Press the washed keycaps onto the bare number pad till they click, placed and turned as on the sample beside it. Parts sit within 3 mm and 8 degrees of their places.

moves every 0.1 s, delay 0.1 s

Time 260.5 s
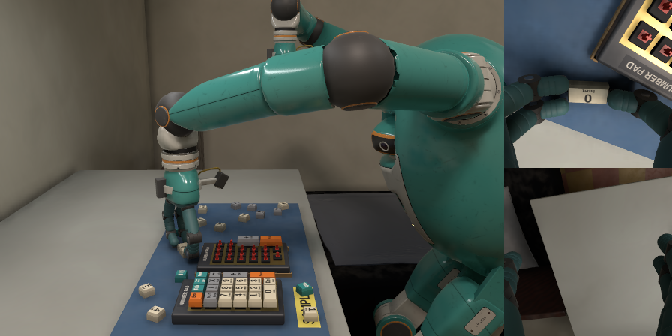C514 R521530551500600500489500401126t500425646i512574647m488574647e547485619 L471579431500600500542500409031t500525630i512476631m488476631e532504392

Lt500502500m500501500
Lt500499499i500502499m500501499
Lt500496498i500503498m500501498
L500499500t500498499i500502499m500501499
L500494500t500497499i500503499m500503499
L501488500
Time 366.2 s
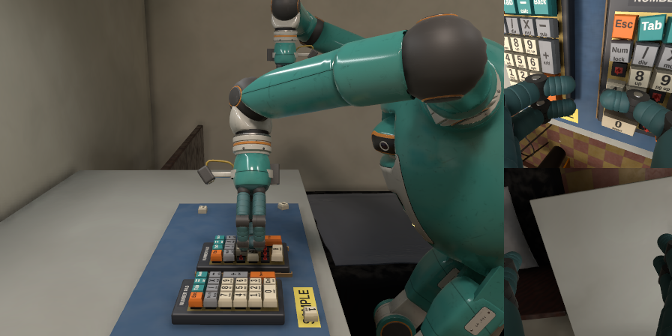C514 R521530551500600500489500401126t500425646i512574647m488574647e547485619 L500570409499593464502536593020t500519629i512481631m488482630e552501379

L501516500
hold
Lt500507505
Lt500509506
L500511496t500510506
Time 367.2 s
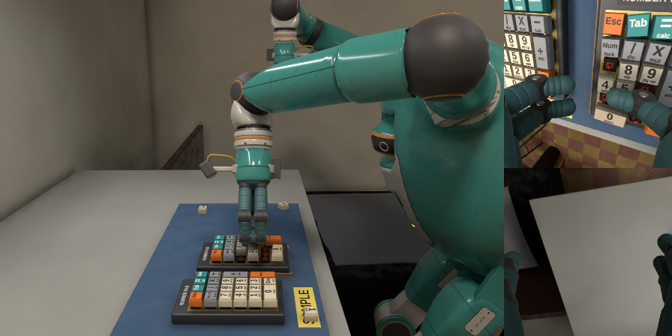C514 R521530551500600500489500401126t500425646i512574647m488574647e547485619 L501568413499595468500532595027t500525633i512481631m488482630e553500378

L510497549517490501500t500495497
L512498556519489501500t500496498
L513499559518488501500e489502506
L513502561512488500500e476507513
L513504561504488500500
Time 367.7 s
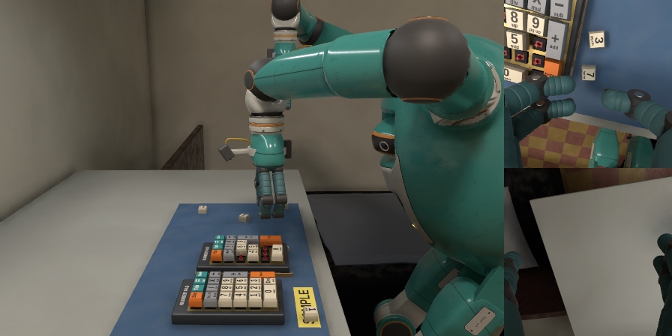C514 R521530551500600500489500401126t500425646i512574647m488574647e547485619 L507567442499600498480502598021t500520630i512481631m488482630e549501380

L513507562501488500500
L512509562501488500500
L512511560500488500500
L511513554500488500500e463516546
L509512544501490500500
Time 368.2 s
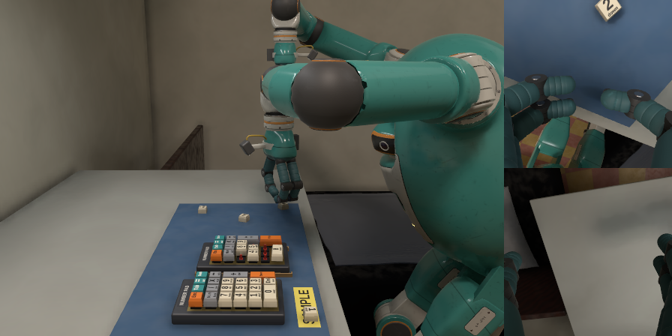C514 R521530551500600500489500401126t500425646i512574647m488574647e547485619 L514572476500600499459501591021t500520630i512481631m488482630e525512400

L507510531501494500500
L504506515500497500500
hold
L500500500
hold
L500501500
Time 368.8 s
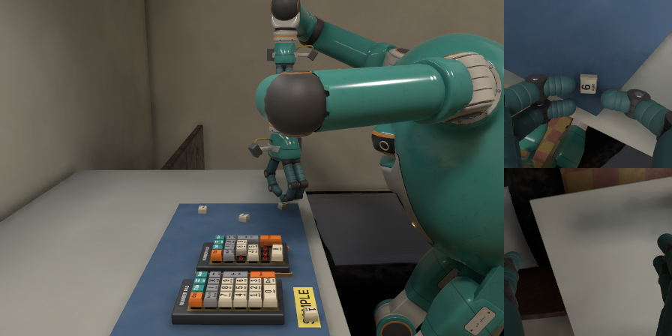C514 R521530551500600500489500401126t500425646i512574647m488574647e547484619 L517575487500600499451501587021t500520630i512481631m488482630e517516413

L500506500
L500511499
L500510499
L500507500t500496500i500504500m500504500
Li500505500m500505500
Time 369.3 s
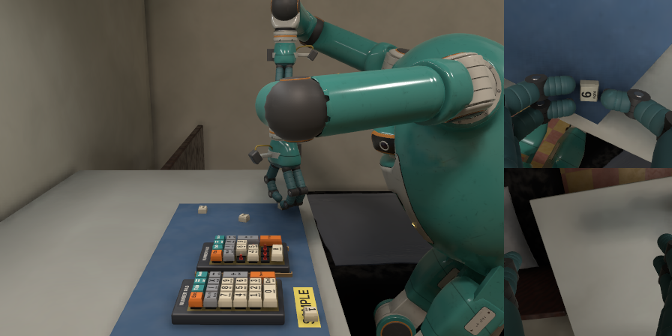C514 R521530551500600500489500401126t500425646i512574647m488574647e547484619 L517579487500600499451501587021t500520630i512481631m488482630e517518413

Lt500496500i500505500
Lt500496500i500505500m500505500
Li500505500m500505500
Lt500501500i500501500m500501500
Lt500499498i500501499m500501499
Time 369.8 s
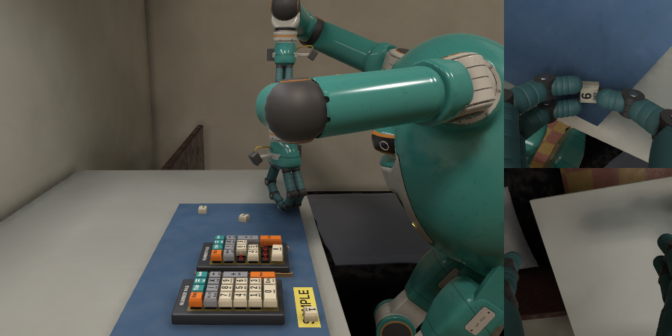C514 R521530551500600500489500401126t500425646i512574647m488574647e547484619 L517579487500600499452501587011t500516631i512487632m488487631e517519413

Lt500497497i500502498m500502498
L500500500
L500495500t500496498i500504498m500503498
L499488499500502500500
L497482491500509500500
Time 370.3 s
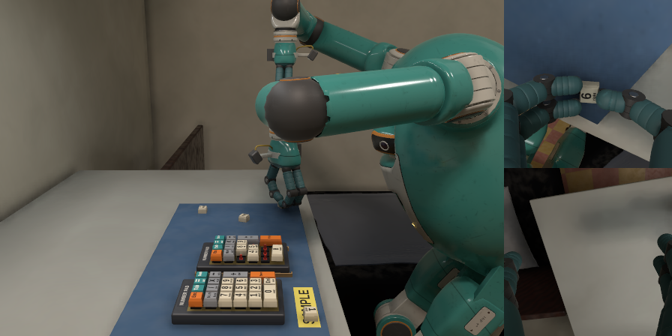C514 R521530551500600500489500401126t500425646i512574647m488574647e547484619 L517578487500600499452501588011t500516629i512487631m488487631e517518413

L495478480500518500500
L492478468500530500500
L489479459500540500500
L489486455500543499500
L488493455500544499500
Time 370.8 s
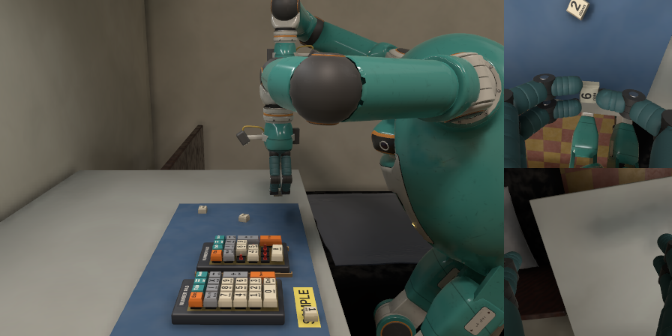C514 R521530551500600500489500401126t500425646i512574647m488574647e547484619 L512567471499600500502500600011t500516629i512487631m488487631e525510400

L488498455500544500500
L488499455500544500500e534486472
L489500455499544499500
L488500455499545500500
L488501455500545500500
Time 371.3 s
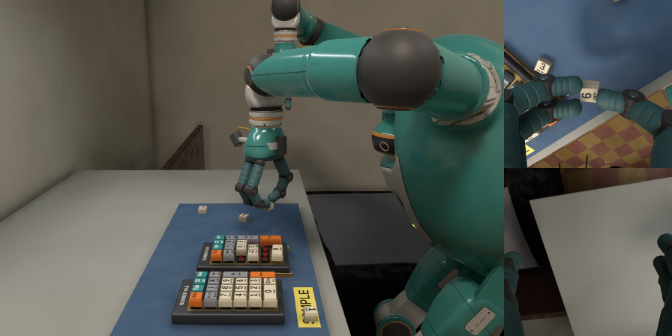C514 R521530551500600500489500401126t500425646i512574647m488574647e547485619 L506565446500600499575500566011t500516629i512487631m488487630e543503384

L489505455500544499500
L490507459500540500500
L492507468500532500500
L495504480500521500500
L498502491
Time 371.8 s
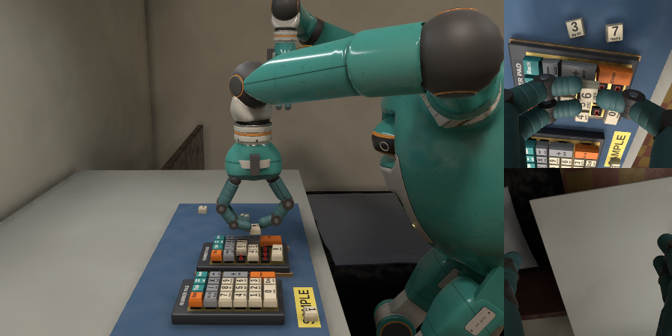C514 R521530551500600500489500401126t500425646i512574647m488574647e547485619 L501568425500600500600500502011t500516629i512487631m488487630e556499377

L499501498499502500500
hold
hold
L500504500499499501500
L500508500498498501500t500497499i500503499m500503499
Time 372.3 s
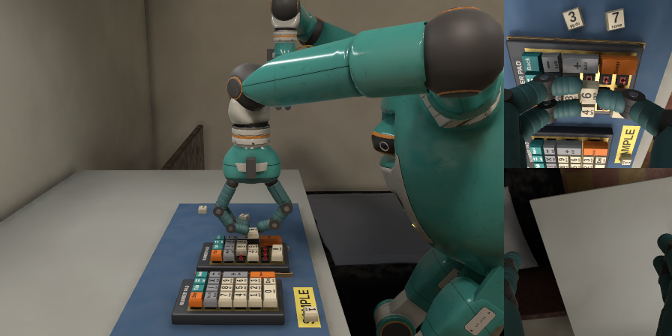C514 R521530551500600500489500401126t500425646i512574647m488574647e547485619 L500569424500600499600500498011t500516629i512487631m488487630e557499377

L500509500
L500508500
L500506500t500498499i500502499m500502499
L500503500
L500501500t500499500i500501500m500501500
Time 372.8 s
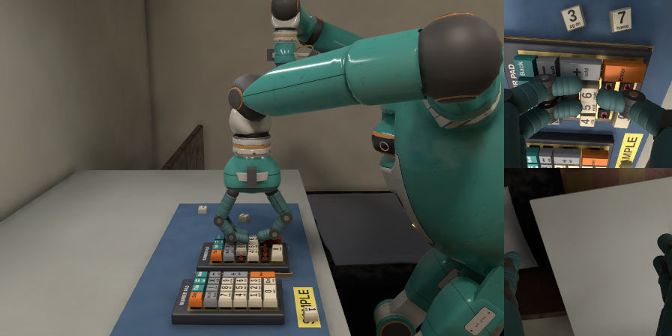C514 R521530551500600500489500401126t500425646i512574647m488574647e547485619 L500573424499600497600501499011t500516630i512488631m488488630e556500377

Lt500501500i500499500m500499500
Lt500502500i500497500m500497500
Lt500504500i500496500m500496500
Li500495500m500495500
Lm500497500
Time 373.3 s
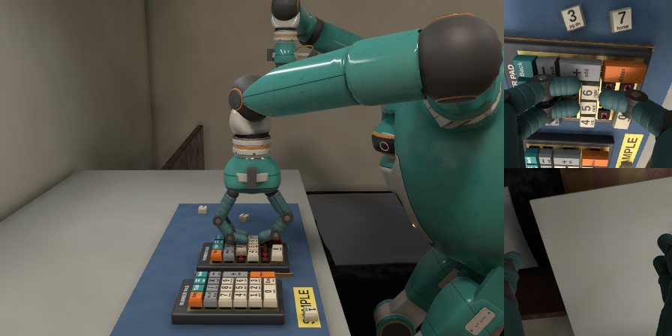C514 R521530551500600500489500401126t500425646i512574647m488574647e547485619 L500573424499600497600501499017t500519630i512485631m488485630e556500377

hold
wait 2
L500500500500499501500
L498497500500500504500
L495494501500500507500i500499500m500499500
L486494501501500512500
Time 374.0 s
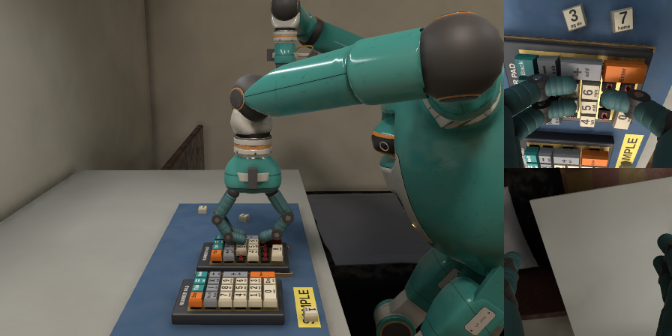C514 R521530551500600500489500401126t500425646i512574647m488574647e547485619 L500572424497600497600503500020t500520630i512482631m488483630e557500377

L479495500501500517500
L480496500501501519500
L486497500501501518500
L493502500501500512500
L499508500
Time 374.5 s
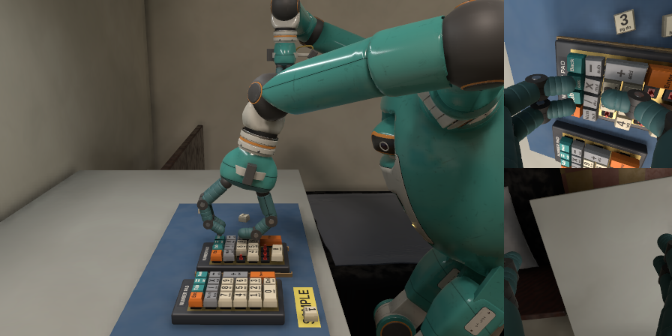C514 R521530551500600500489500401126t500425646i512574647m488574647e547485619 L490569424468595499595532499021t500520630i512481631m488482631e562496375

L502512501
L502517500
L501517500
hold
Lt500505504
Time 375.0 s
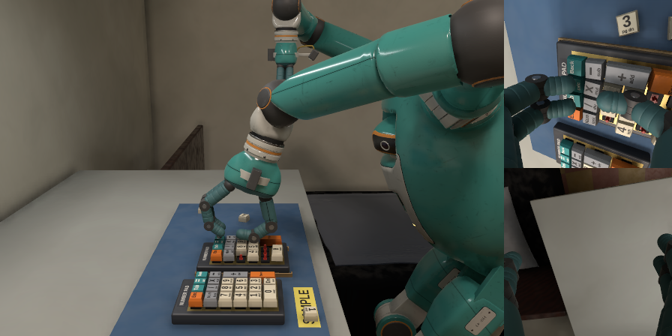C514 R522530551500600500489500401126t500425646i512574647m488574647e547485619 L491571424465593499593535500017t500516626i512481631m488482631e563496375

Lt500506505
L499512499t500507506
L499502499t500508506
L499491498501498501500t500509506
L504489492503492497500t500508505
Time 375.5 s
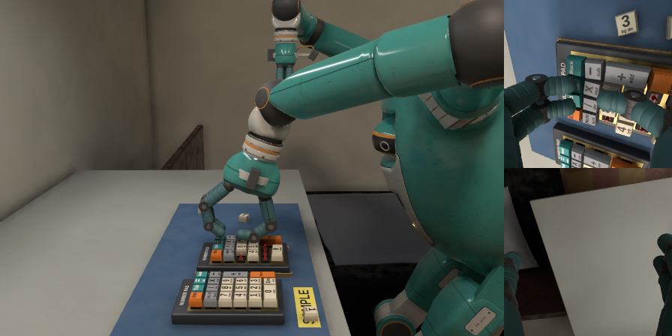C514 R521530551500600500489500401126t500425646i512574647m488574647e547485619 L490571424466594499594534499019t500517629i512481631m488482631e563496375

L510491484504484492500t500501500
L517495474506473486500t500497498
L520496466507465481500t500496497
L523498462505460482500t500497498
L526501461503458486500
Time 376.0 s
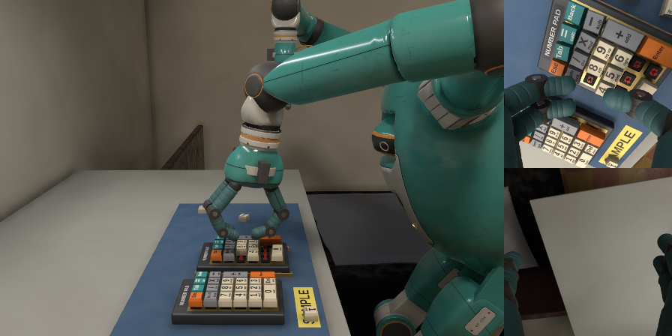C514 R521530551500600500489500401126t500425646i512574647m488574647e547485619 L497567413486599499591513539023t500521631i512481631m488482631e567493375

L528504460502458492500
L528507460501457498500e529484500
L526511461499459500500
L524513464499462500500
L520514472500470500500
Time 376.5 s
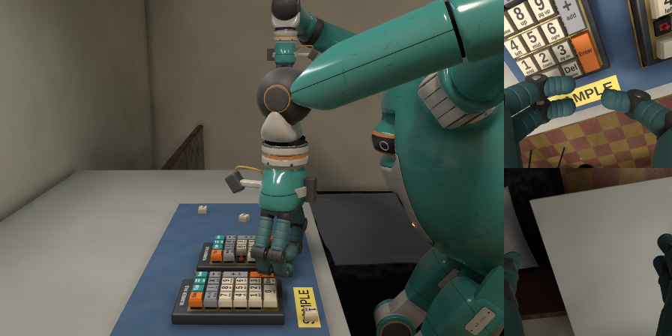C514 R521530551500600500489500401126t500425646i512574647m488574647e547484619 L512570391499600500536500593021t500520630i512481631m488482631e580485375

L514511480500479500500
L507506490499489500500
L502502497
L500500500500500500500
hold
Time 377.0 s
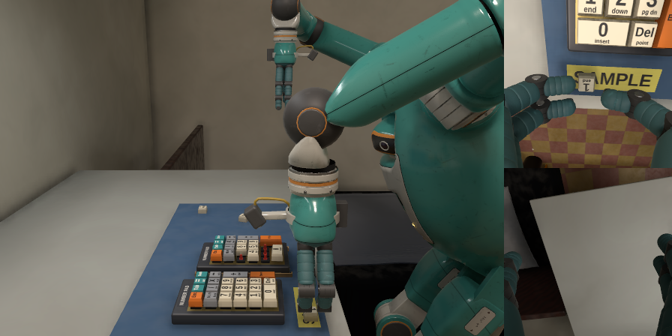C514 R521530551500600500489500401126t500425646i512574647m488574647e547484619 L519575382500600499502501600021t500520630i512481631m488482631e584482376

hold
L499507500
L499513499
L500512499
L500508500t500496500i500504500m500504500
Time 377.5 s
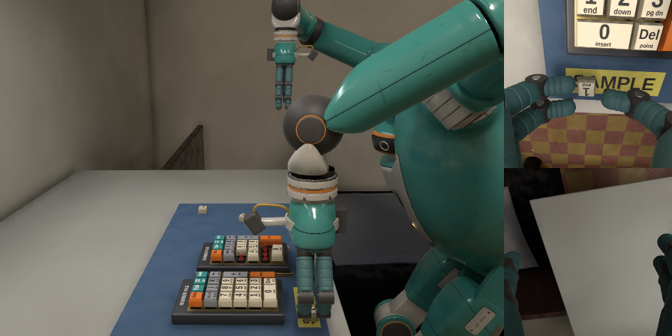C514 R521530551500600500489500401126t500425646i512574647m488574647e547484619 L518577381500600500502500600021t500520630i512481631m488482631e583483375

L500504500t500495500i500505500m500505500
Li500505500m500505500
Lt500496500i500505500m500505500
Lt500497500i500505500m500505500
Lt500501499i500501499m500501499
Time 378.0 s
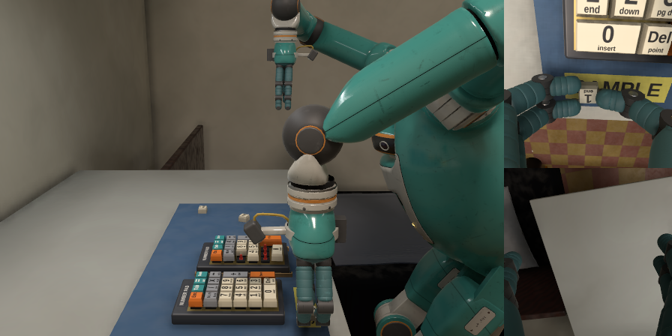C514 R521530551500600500489500401126t500425646i512574647m488574647e547484619 L518579381500600500502500600012t500515630i512486631m488487631e582483375

Lt500499498i500502498m500502498
Lt500497497i500503498m500502498
L500499500500499500500i500502499
L500494500t500496498i500503499m500503499
L500488500500499500500
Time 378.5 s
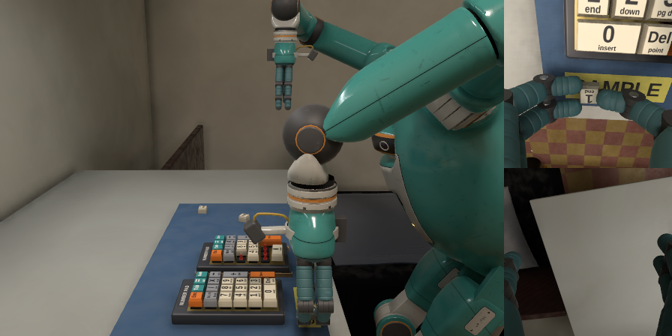C514 R521530551500600500489500401126t500425646i512574647m488574647e547484619 L518579381500600500501500600012t500516629i512487631m488487630e582483375

L499483503500491500500
L497480508500481500500
L495480511500471500500
L494482514500462500500
L493488516500456500500
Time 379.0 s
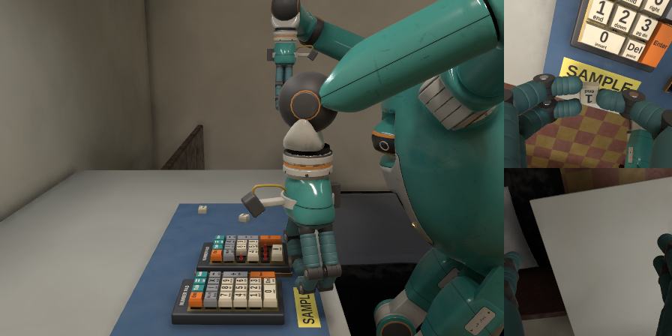C514 R521530551500600500489500401126t500425646i512574647m488574647e547484619 L517569385500600500467500595011t500516629i512487631m488487631e585481376

L493493517499453500500e495505498
L493496517499452500500
L492498518500453501500
L492499517500453501500
L493500517500452500500
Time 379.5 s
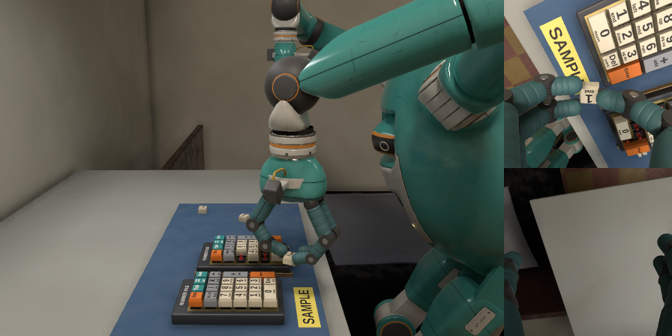C514 R521530551500600500489500401126t500425646i512574647m488574647e547485619 L513566395500600499406500535011t500516629i512487631m488487631e581482376

L493501517500452500500
L493500517500452501500
L493500517500453501500
L493500517500453500500
L493502517500453500500
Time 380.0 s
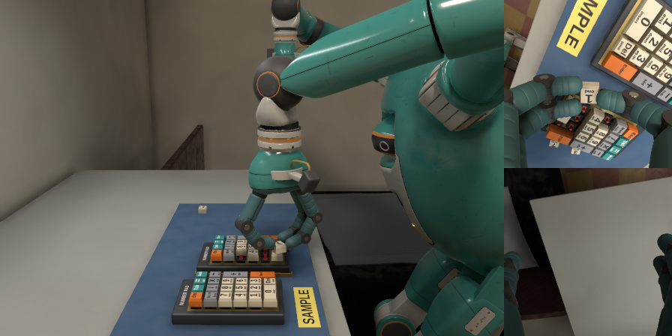C514 R521530551500600500489500401126t500425646i512574647m488574647e547485619 L509566404500600500414499448011t500516629i512487631m488487631e575486375

L493503517500453500500
L493505517500454500500
L493506515500458500500
L495506512500466501500
L497504508500475501500
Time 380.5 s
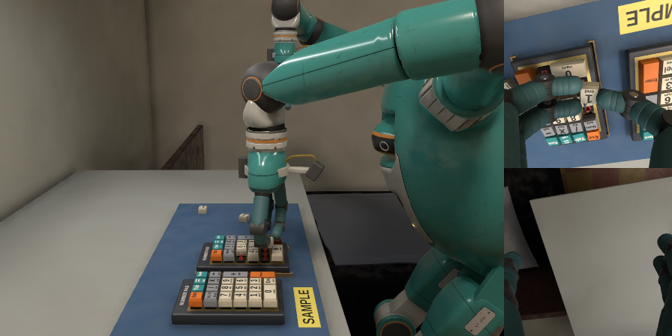C514 R521530551500600500489500401126t500425646i512574647m488574647e547485619 L505568413500600500480500402011t500516629i512487631m488487631e568492375

L498502504500487500500
hold
L500500500
L500500500500500500500
hold
Lt500497499i500504498
L501503501t500498500i500503498m500503498
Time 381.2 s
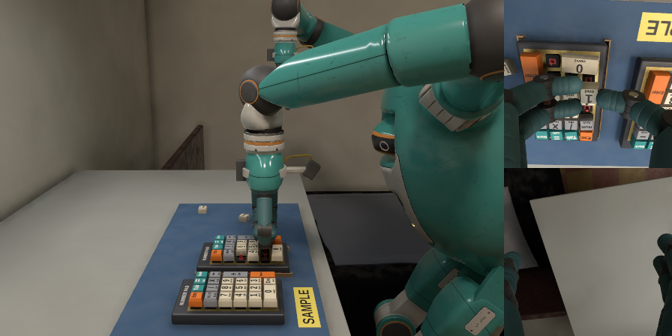C514 R521530551500600500489500401126t500425646i512574647m488574647e547485619 L505569414500600500497500400011t500516629i512487631m488487631e566494375

L502506501501500500500
L501508501
L500507500i500502499m500502499
L500505500t500498499
L500504500i500501499m500501499
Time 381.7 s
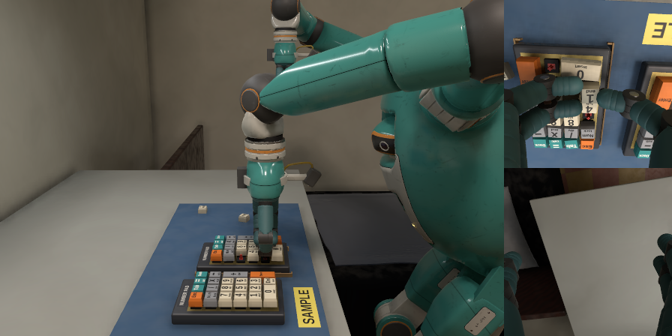C514 R521530551500600500489500401126t500425646i512574647m488574647e547485619 L505572415500600501498501400011t500516630i512488631m488488630e565495375

Lt500499500m500501500
Lt500501500i500499500m500499500
Lt500503500i500498500m500498500
Lt500504500i500496500m500496500
Li500495500m500495500
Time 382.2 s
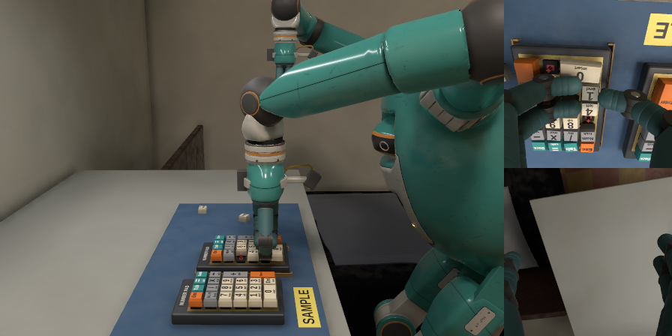C514 R521530551500600500489500401126t500425646i512574647m488574647e547485619 L505573415500600501497501400015t500518630i512486630m488487630e565495375

hold
Lt500500499
hold
L500497502503500500500m500499500
L500494505507500500500
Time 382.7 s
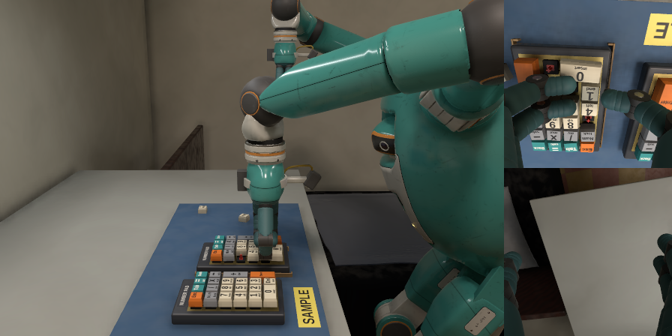C514 R521530551500600500489500401126t500425646i512574647m488574647e547485619 L505573415500600501497501400021t500520629i512482631m488482630e565495375

L500493513513500500500
L501495521517500499500
L501496520519500499500
L500497514519500500500
L499502506512500500500
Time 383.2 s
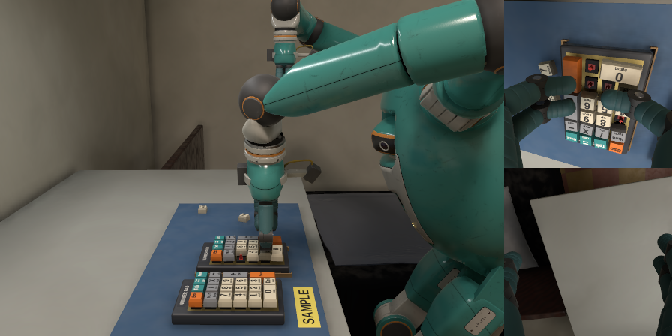C514 R521530551500600500489500401126t500425646i512574647m488574647e547485619 L505570424501596529497529404021t500520629i512482631m488482630e568492375

L500508501
L500512499
L501516499
L501516500t500502502
Lt500504504
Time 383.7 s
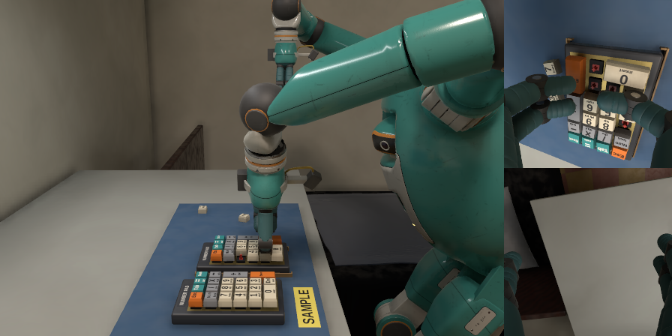C514 R522530551500600500489500401126t500425646i512574647m488574647e547485619 L505571424499594533497533406017t500516626i512482631m488482630e569492374

Lt500506506
hold
L501511502t500508507
L501501502t500509507
L501491504503501499500t500509507
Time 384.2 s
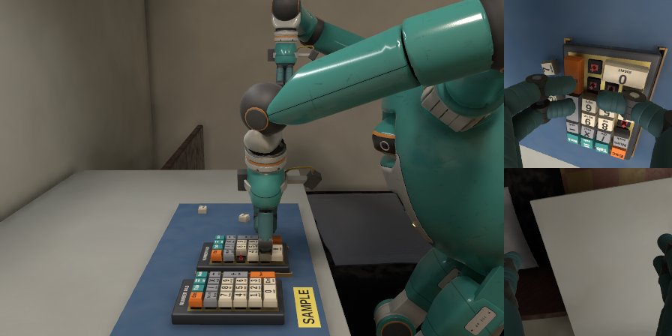C514 R522530551500600500489500401126t500425646i512574647m488574647e547485619 L505571424500595532497532405018t500517628i512482631m488482630e569492375

L498490512497503500500t500508504
L495492524489506501500t500501500
L493496538481509502500t500496497e457531507
L489497548476511503500
L486499554482512503500t500497497
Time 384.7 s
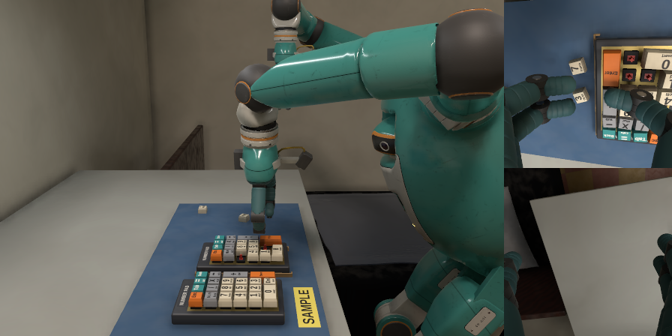C514 R521530551500600500489500401126t500425646i512574647m488574647e547485619 L503568436501599513486513402023t500522631i512482631m488482630e559499376

L486504554491513502500
L488510552497513501500t500499499
L490515549500512500500
L492516540500510500500
L494513528500507500500
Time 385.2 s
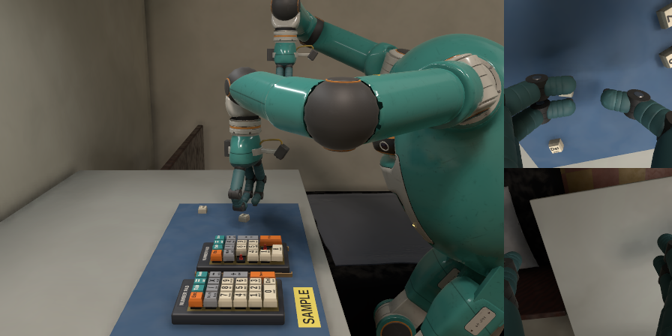C514 R521530551500600500489500401126t500425646i512574647m488574647e547485619 L497572464500600499464499407021t500520629i512482631m488482630e529518395

L498508514501504500500
hold
hold
hold
L500504499
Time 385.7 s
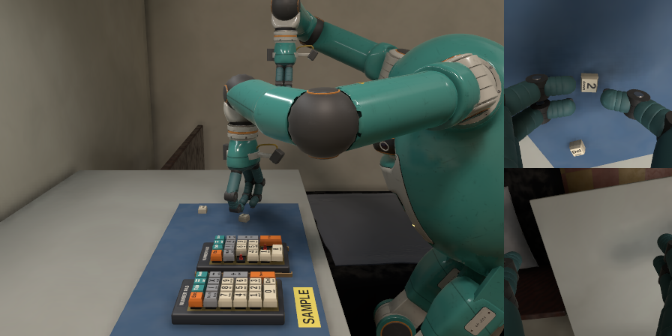C514 R521530551500600500489500401126t500425646i512574647m488574647e547485619 L496575469500600500459500409021t500520629i512482631m488482630e524521401

L500507498
L500508498
L500507499
L500506500
L500505500t500496500i500504500m500504500
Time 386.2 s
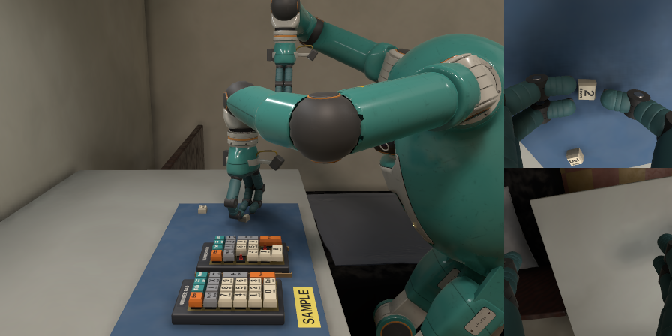C514 R521530551500600500489500401126t500425646i512574647m488574647e547485619 L496578469500600500459500409021t500520629i512482631m488482630e525523400

L500504500t500495500i500505500m500505500
Li500505500m500505500
Lt500497500i500505500m500505500
Lt500497500i500505500m500505500
Lt500501499i500501499m500501499
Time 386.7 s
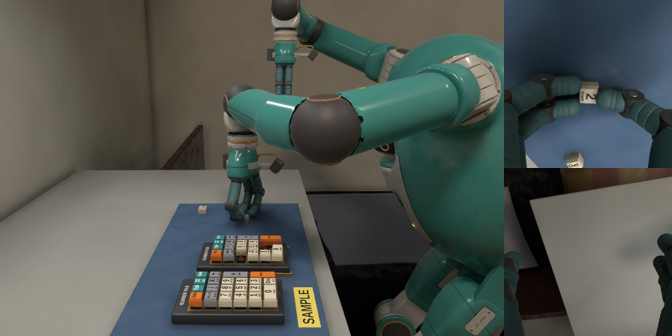C514 R521530551500600500489500401126t500425646i512574647m488574647e547485619 L496579469500600500459500409012t500515630i512487631m488487631e525523400

L500500500t500498498i500502498m500502498
hold
L500499500t500496498i500503499m500503499
L500494500e499493500
L500488498500501500500
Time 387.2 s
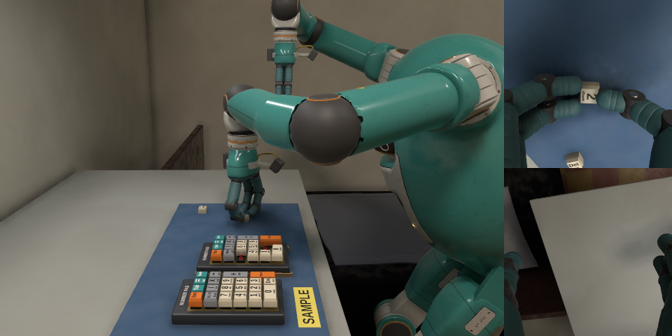C514 R521530551500600500489500401126t500425646i512574647m488574647e547485619 L496579469500600500459500409011t500516629i512487631m488487631e525523400

L502483489500508500500
L505479476500516500500
L507476461500526500500
L510477450500534499500
L512485443500538499500
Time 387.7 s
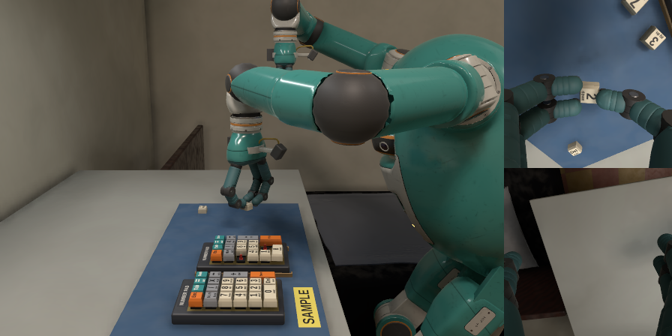C514 R521530551500600500489500401126t500425646i512574647m488574647e547485619 L498568456499600500434499425011t500516629i512487631m488487631e532515392

L512495441500541499500
L511502442500540499500
L510505446500537500500
L509506457500531500500
L506506469499522500500
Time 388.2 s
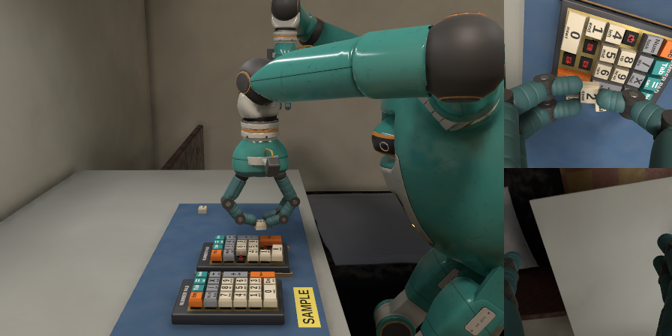C514 R521530551500600500489500401126t500425646i512574647m488574647e547485619 L504567425500600500401500487011t500516629i512487631m488487631e558500376

L503505484499512500500
L501502495
hold
hold
L500505500500499500500
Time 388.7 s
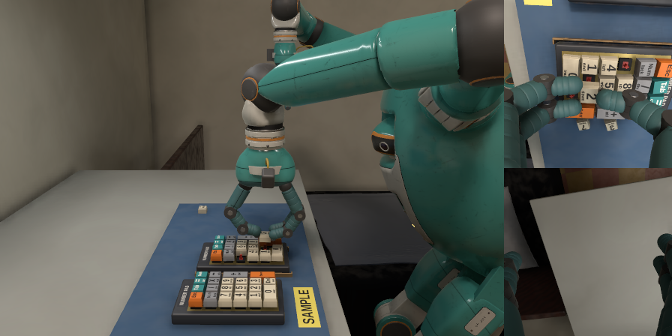C514 R521530551500600500489500401126t500425646i512574647m488574647e547485619 L505568419500600499400500502011t500516629i512487631m488487631e564496375

L500509500t500497499i500503498
L501509500500499500500t500498499
L500506500
L500505500i500502499m500502499
L500504500t500498499m500501499
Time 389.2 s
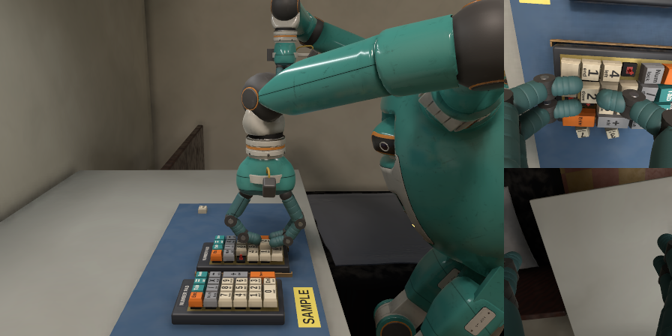C514 R521530551500600500489500401126t500425646i512574647m488574647e547485619 L505572419500600499400500501011t500516629i512487631m488487631e563497375

Lt500499500i500501500
L500501500t500501500i500499500m500499500
Lt500502500i500498500m500498500
Lt500504500i500496500m500496500
Lt500505500i500495500m500496500
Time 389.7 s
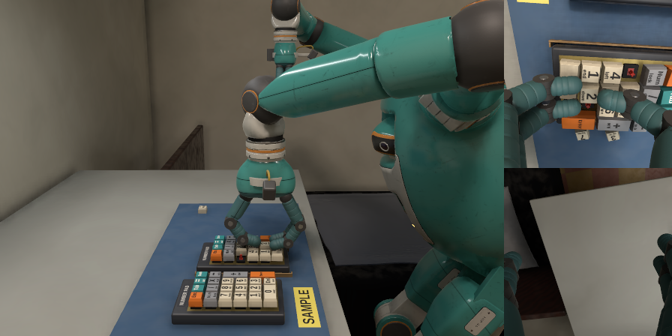C514 R521530551500600500489500401126t500425646i512574647m488574647e547485619 L505573419500600499400500501013t500517629i512487631m488486631e563497375

hold
Lt500503500i500497500m500498500
L500500500500500499500i500498500m500498500
L502497500500500496500
L504494500500500492500
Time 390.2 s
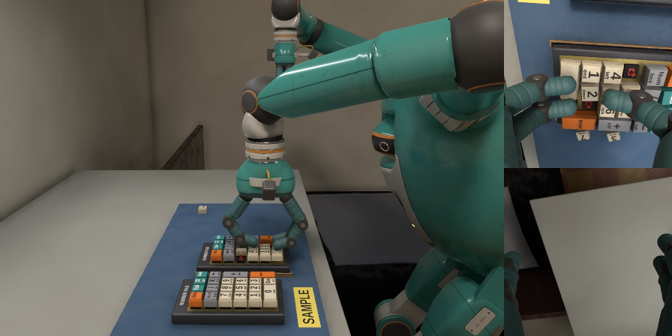C514 R521530551500600500489500401126t500425646i512574647m488574647e547485619 L506573419501600499400501501022t500522629i512482630m488482630e563497375

L513493500500500487500t500498500
L521494501500500483500
L520495500500500481500
L514497500500500482500
L507503500499500488500
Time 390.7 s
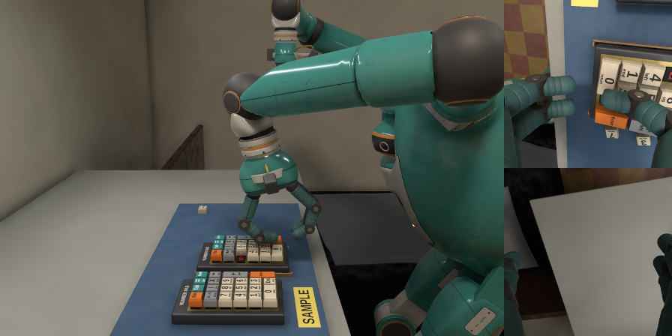C514 R521530551500600500489500401126t500425646i512574647m488574647e547485619 L514569419529596500404529501021t500520629i512481631m488482631e558501376

L501508500e492504503
L499512500
L499516500t500501502
L500516500t500503503
L502514500t500506505
